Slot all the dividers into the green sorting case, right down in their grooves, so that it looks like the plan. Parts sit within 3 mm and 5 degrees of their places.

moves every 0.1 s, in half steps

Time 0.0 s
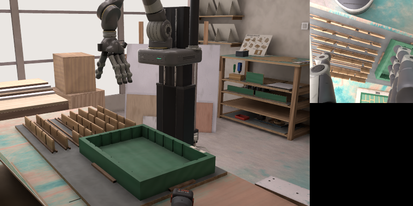C515 R451563610500600500575500433152t500408676i530590678m500590678r470590678e480429679

hold
B500500502
B500500508
B500500517
B500500525
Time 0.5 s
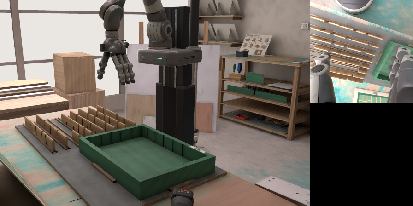C515 R455563608500600500577500436152t500408676i530590678m500590678r470590678e481429678

B500500533
R502500499 B500500541
B500500548
B500500554
B500500560
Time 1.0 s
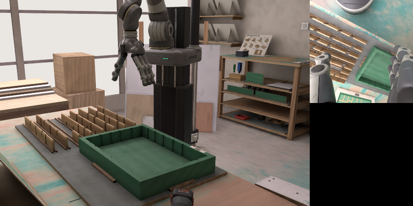C515 R477563599500600500587500451152t500408676i530590678m500590678r470590678e490429673

R501500502 B500500565
B500500570
B500500574
R502498499 B500500578
B500500580
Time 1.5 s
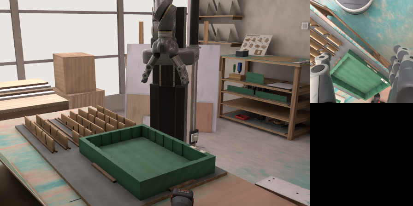C515 R516563593500600500597500477152t500408676i530590678m500590678r470590678e507429668

B500500581
B500500581
B500500581
B500500581
B500500579
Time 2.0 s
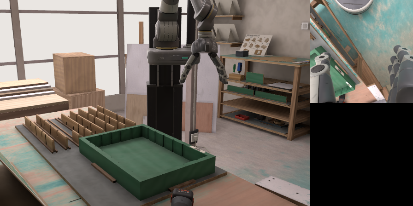C515 R558563599500600500600500508152t500408676i530590678m500590678r470590678e526429668

B500500576
R498500501 B500500573
B500500569
B500500563
B500500557
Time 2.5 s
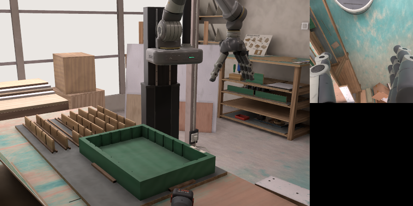C515 R590563615500600500594500533152t500408676i530590678m500590678r470590678e542429673

R499500498 B500500551
B500500545
B500500537
R497500500 B500500529
B500500521
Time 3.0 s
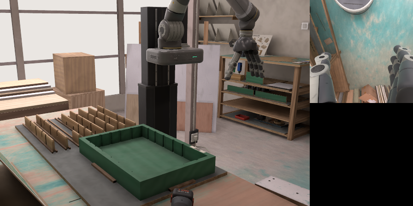C515 R606563626500600500588500547152t500408676i530590678m500590678r470590678e551429678

B500500514
R499500498
B505500500
B515500499
B525500499
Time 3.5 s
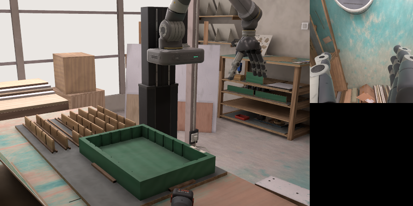C515 R609563624500600500588500548152t500408676i530590678m500590678r470590678e553429676

B535500499
B544500499
B551500500
B557500499
B563500499
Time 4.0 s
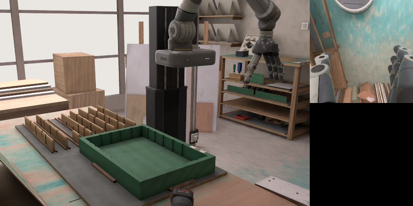C515 R622563600500600500588500548152t500408676i530590678m500590678r470590678e565429654

B566500499
B567500499
B566500499
B564500499
B561500499
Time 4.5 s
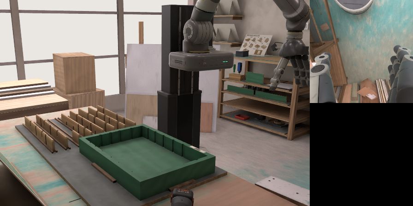C515 R639563568500600500588500548152t500408676i530590678m500590678r470590678e582429622

B556500500
B549500500
B541500500
B532500499
B522500500
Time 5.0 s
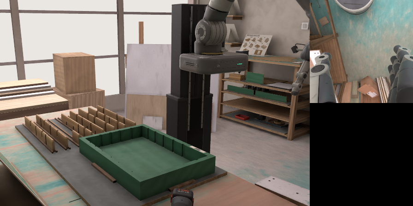C515 R650563547500600500588500547152t500408676i530590678m500590678r470590678e594429600

B512500500
B503500498
B500500493
B499500485
B500500476
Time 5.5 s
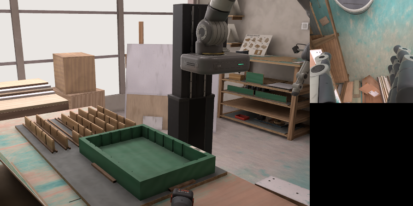C515 R647563543500600500589500545152t500408676i530590678m500590678r470590678e595429596

R498500497 B500500467
B500500460
B500500454
B500500447
B500500441
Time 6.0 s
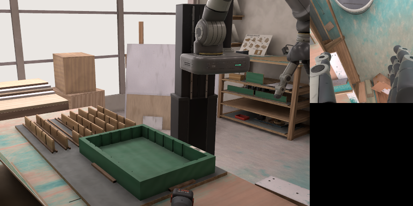C515 R628563530500600500596500529152t500408676i530590678m500590678r470590678e586429592

R497500500 B500500435
B500500430
B500500427
B500500424
B500500421
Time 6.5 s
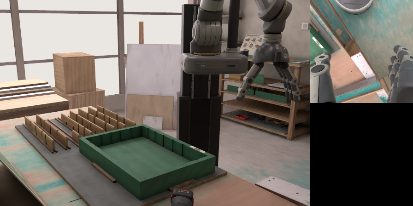C515 R592563516500600500600500501152t500408676i530590678m500590678r470590678e570429587

B500500419
B500500418
B500500418
B500500419
B500500421
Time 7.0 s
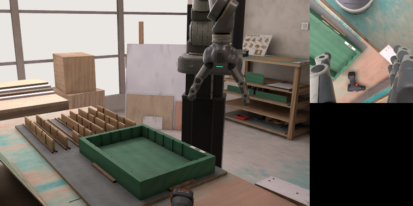C515 R550563513500600500595500470152t500408676i530590678m500590678r470590678e550429587

B500500423
B500500426
B500500430
B500500435
B500500441
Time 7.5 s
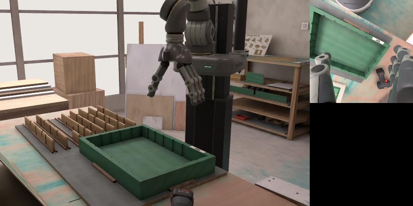C515 R514563520500600500584500446152t500408676i530590678m500590678r470590678e534429592

B500500447
B500500454
B500500461
R502500499 B500500468
B500500477
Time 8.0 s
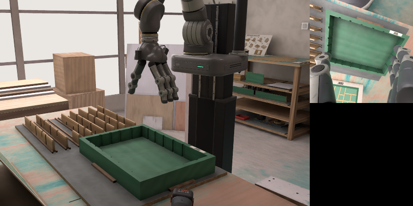C515 R495563529500600500575500434152t500408676i530590678m500590678r470590678e525429598

B500500485
R503500500 B500500492
hold
hold
R498500501500502500500t500501500i500499500m500499500r500499500
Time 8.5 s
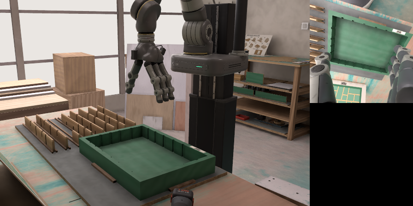C515 R493563530500600500573500432152t500408676i530590678m500590678r470590678e523429599

R495500506500506500500t500505500i500495500m500495500r500495500
R488498514500518500500
R481496522500532500500t500504500i500496500m500496500r500496500
R470496530500546500500t500503500i500497500m500497500r500497500
R462496539500556500500t500506502i500497501m500497501r500497501
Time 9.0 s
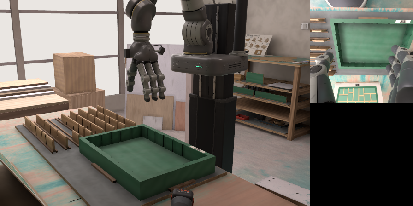C515 R487562536500600500551500414146t500414677i530583679m500583679r470583679e524428601

R458496544500562500500t500501500i500499500m500499500r500499500
R458496547500566500500t500507502i500497501m500497501r500497501
R456496548500566500500t500517504i500491502m500491502r500491502
R455494547500566500500t500502500i500499500m500499500r500499500
R454494548500566500500t500508502i500496501m500496501r500496501
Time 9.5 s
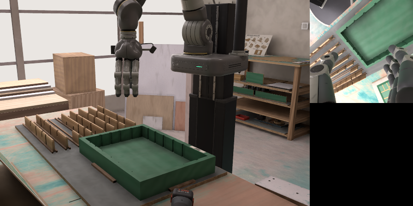C515 R475561549500600499489499401131t500424679i530578680m500578680r470578680e524427605

R455496547500566500500t500490496i500505498m500505498r500505498
R456496548502566499500
R458494547502566499500
R455494547501566502500
R455496547501566502500
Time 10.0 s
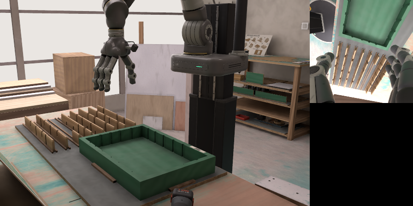C515 R462560562500600500431500427143t500416676i530582678m500582678r470582678e523426607

R457496546500566500500
R457496546500566500500
R455494547500566500500
R456494548501566502500
R456496548501566502500
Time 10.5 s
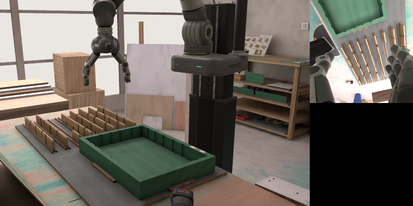C515 R450558574500600500401500484143t500416676i530582678m500582678r470582678e520427607

R457496546500564500500
R455496547500564500500
R455494547500566500500
R458496547500566500500
R457496546501566502500
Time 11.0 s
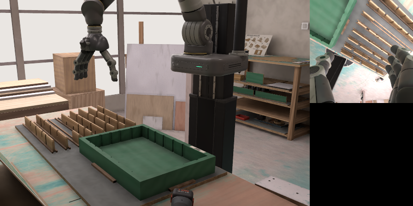C515 R438557587500600500411501546143t500416676i530582678m500582678r470582678e516429606

R455496547501566502500
R455494547500566500500
R456494548500566500500
R456496548501566502500
R457496546501566502500
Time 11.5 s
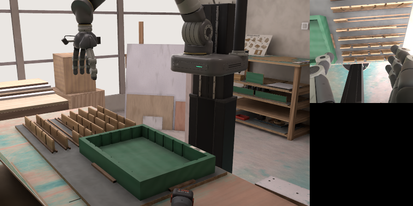C515 R425556600500600500457500590143t500416676i530582678m500582678r470582678e510433602

R457496546500566500500e473524478
R455496547500566500500e471526479
R455496547501566502500
R456494548501566502500
R458494547500566500500
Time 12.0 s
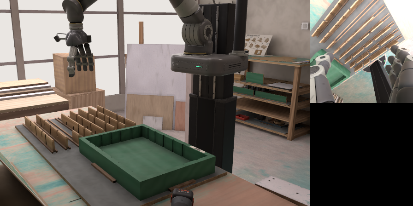C515 R413554613500600500520500598143t500416676i530582678m500582678r470582678e501441598

R455496547500564500500
R455496547500564500500
R458496544501564502500
R462496542501560502500
R468496534500548500500
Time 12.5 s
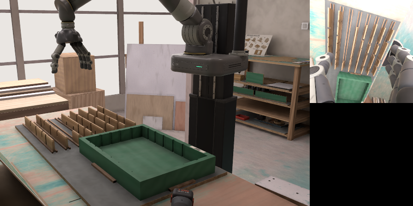C515 R401553625501600500572499569143t500416676i530582678m500582678r470582678e490450595

R477498525500536500500
R488500517501522502500
R495498506500508503500
R498498501
R498500501500500500500
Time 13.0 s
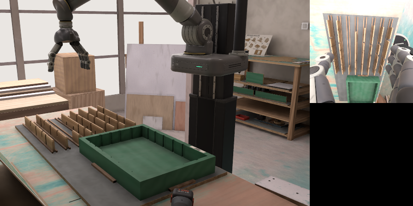C515 R399553628500600500581500558143t500416676i530582678m500582678r470582678e487453596

hold
hold
R502500499t500506500i500496500m500496500r500496500
R500502497t500513500i500488500m500488500r500488500
R498508494i500488500m500488500r500488500
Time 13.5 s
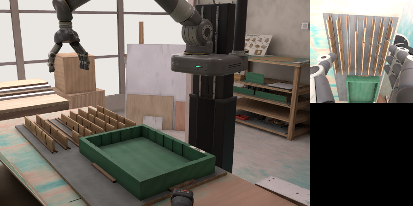C515 R398553627500600500581500558127t500424676i530575678m500575678r470575678e487454596

R496514488t500508500i500489500m500489500r500489500
R494518482t500505500i500488500m500488500r500488500
R491522479502500499500t500504500i500488500m500488500r500488500
R490528477t500506500i500488500m500488500r500488500
R491530474t500508500i500488500m500488500r500488500
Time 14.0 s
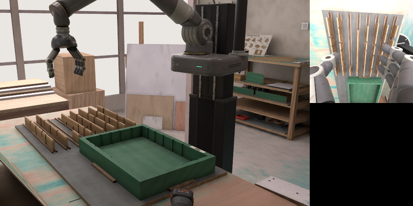C515 R396560622501600501581499558102t500432676i530557678m500557678r470557678e485458593

R492528476500500500500t500509500i500488500m500488500r500488500
R493528478t500510500i500488500m500488500r500488500
R490528477502500499500t500510500i500488500m500488500r500488500
R491528474t500510500i500488500m500488500r500488500
R491528474t500510500i500488500m500488500r500488500
